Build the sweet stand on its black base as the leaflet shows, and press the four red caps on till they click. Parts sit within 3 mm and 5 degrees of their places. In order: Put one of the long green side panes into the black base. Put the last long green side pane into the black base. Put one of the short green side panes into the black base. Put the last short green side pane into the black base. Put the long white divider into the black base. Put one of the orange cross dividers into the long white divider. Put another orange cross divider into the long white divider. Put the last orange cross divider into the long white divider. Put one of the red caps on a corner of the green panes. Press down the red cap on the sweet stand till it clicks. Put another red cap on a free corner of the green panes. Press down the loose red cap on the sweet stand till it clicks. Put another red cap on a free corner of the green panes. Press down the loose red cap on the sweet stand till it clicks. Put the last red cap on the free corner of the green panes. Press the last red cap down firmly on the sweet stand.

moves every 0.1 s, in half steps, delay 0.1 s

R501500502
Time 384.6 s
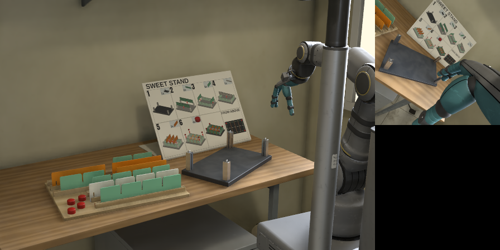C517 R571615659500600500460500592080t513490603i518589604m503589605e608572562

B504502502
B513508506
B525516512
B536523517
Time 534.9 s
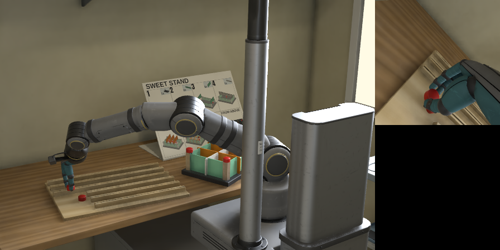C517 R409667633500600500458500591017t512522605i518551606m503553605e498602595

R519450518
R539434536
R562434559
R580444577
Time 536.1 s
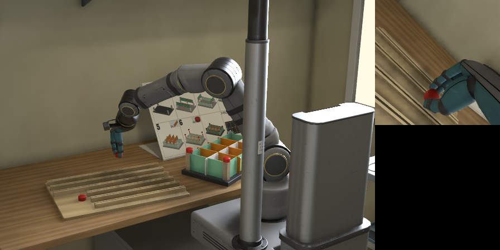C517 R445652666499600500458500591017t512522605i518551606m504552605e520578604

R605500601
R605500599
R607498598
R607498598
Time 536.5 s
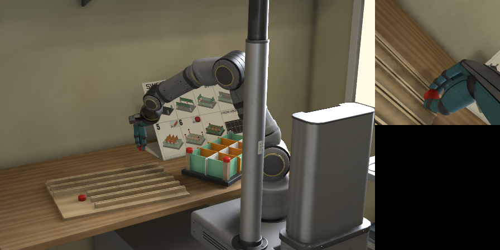C517 R462652681500600500458500591017t512522605i518551606m504552605e528574609

R607498600
R605500601
R605500601
R605498601
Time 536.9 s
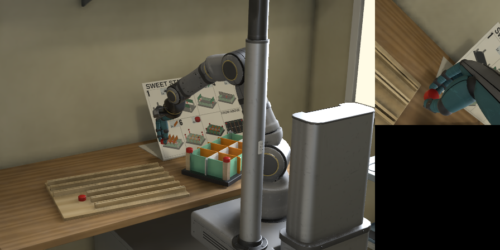C517 R479652697500600500458500591017t512522605i518551606m504552605e534573615

R607498600
R607498600
R605500601
R605500599
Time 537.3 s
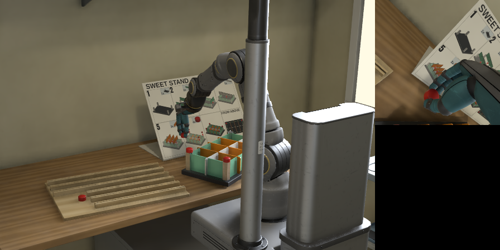C517 R497652713500600500458500591017t512522605i518551606m504552605e538574623

R605500599
R607500598e516528563
R607500600i500490497m500497499
R607502598
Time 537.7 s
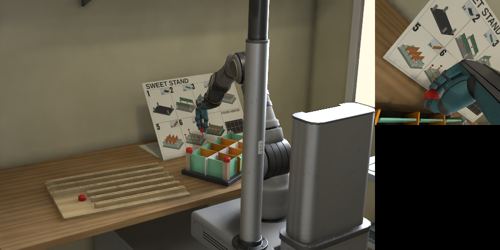C517 R514652729500600500458500591017t512522605i518551606m504552605e541577633

R605506599
R604512597
R590520586
R568528563502502499500
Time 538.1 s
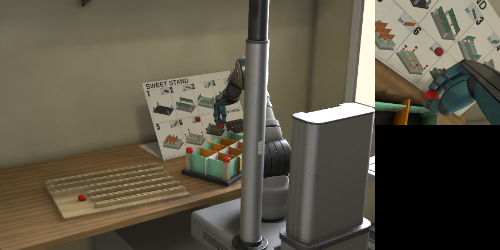C517 R531653744500600499458500591017t512522605i519551606m504553605e545584645

R542528537
R519518518
R508508508t503513497
hold
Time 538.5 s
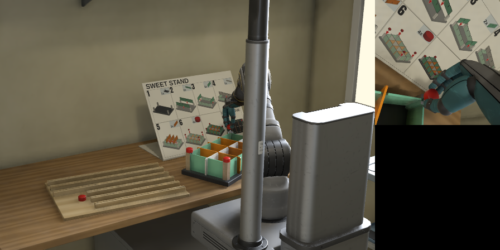C517 R538657750500600500459500591017t512522605i519551606m504553605e548591652

hold
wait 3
R499500498
hold
hold
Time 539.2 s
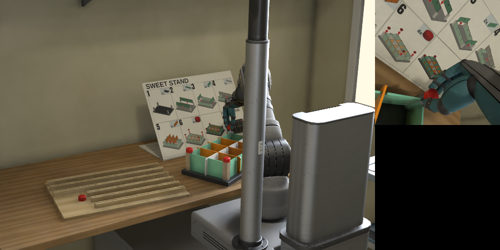C517 R538658751500600500459500591017t513522605i519551606m504553605e548591652

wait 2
R501504502498498501500
R501510502
R501514502
R501512502
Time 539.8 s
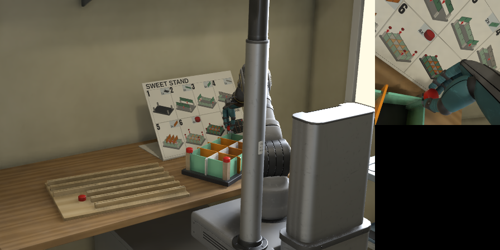C517 R538659751500600500458500591017t513522605i519551606m504553605e548591653

R502512499
R502510499
hold
hold
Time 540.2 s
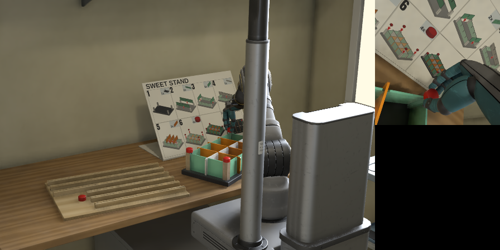C517 R539660751500600500458500591017t513522605i519551606m504552605e549592653

Rt501512497
hold
hold
R498502501t500506499i499495499m500499500
R498504501t501500500i500500501m500499500
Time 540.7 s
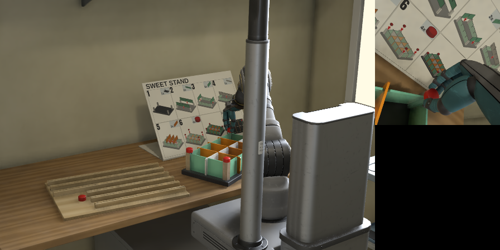C517 R539661751500600500458500591017t513522605i519551606m504552605e549592653

Rt500499500i500501500m500501500
Rt500499500i500502500m500502500
R500500500t500498500i500503499m500503500
R500496500t500497500m500503500
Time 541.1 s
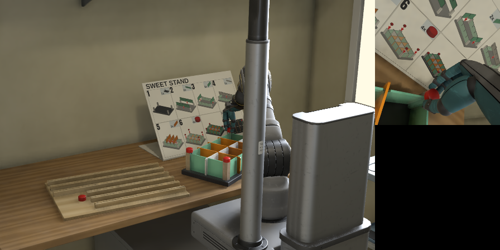C517 R538661751500600500458500591020t513520605i519552607m504554605e549592653

R500492500t500495500i500509499m500506500
R500488500t500497500i499508499
R500478500t500500499
R503470497t500502500i499502500
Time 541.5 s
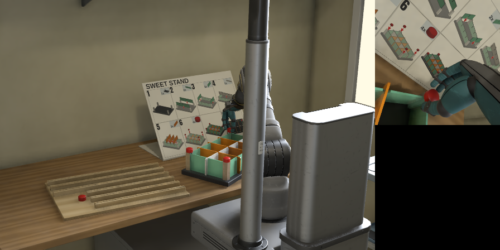C517 R538660751500600500458500591030t513516605i519559606m504559605e549592653

R509476481t500502500
R518488464
R516502467i500499500
R511510480
